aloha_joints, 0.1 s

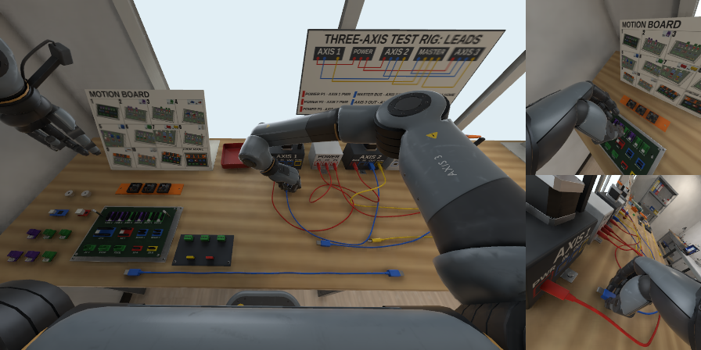R joints 90 28 -103 77 -94 99 -19, 502 -86 17, 3 -6 -100, -8 -100 6, 10, tips 16 33 124, 25 59 124, 6 60 124, -13 40 61. L joints 117 121 -101 117 -95 93 -98, 421 402 284, -1 -25 -97, -41 -88 23, 20, tips 16 -28 124, 25 -65 124, 6 -65 124, -13 -41 66. Torso joints 650. Base. Camera 125 1 558, 62 0 -78, 1 -100 0
[2.038, 2.113, -1.770, 2.045, -1.653, 1.627, -1.703, 0.21, 0.016, -0.028, 0.124, 0.025, -0.065, 0.124, 0.006, -0.065, 0.124, -0.013, -0.041, 0.066, 1.579, 0.495, -1.806, 1.345, -1.649, 1.723, -0.335, 0.11, 0.016, 0.033, 0.124, 0.025, 0.059, 0.124, 0.006, 0.060, 0.124, -0.013, 0.040, 0.061, 0.650, 0.000, 0.000, 0.000]

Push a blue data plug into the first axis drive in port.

[2.039, 2.115, -1.769, 2.046, -1.653, 1.628, -1.704, 0.20, 0.016, -0.028, 0.124, 0.025, -0.065, 0.124, 0.006, -0.065, 0.124, -0.013, -0.041, 0.066, 1.594, 0.506, -1.800, 1.368, -1.639, 1.740, -0.327, 0.00, 0.020, 0.061, 0.112, 0.024, 0.046, 0.119, 0.006, 0.047, 0.118, -0.013, 0.040, 0.059, 0.650, 0.000, 0.000, 0.000]
